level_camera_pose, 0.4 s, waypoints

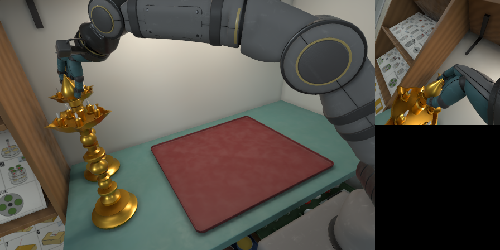R -279 118 447, -40 91 5, -72 -35 60, 19, tips 9 15 105, 15 57 105, 6 37 59. Base. Camera 1378, -5 47 88, 100 10 0
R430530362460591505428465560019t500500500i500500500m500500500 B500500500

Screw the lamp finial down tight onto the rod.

R430529362460591505428465560026t502496500i498506500
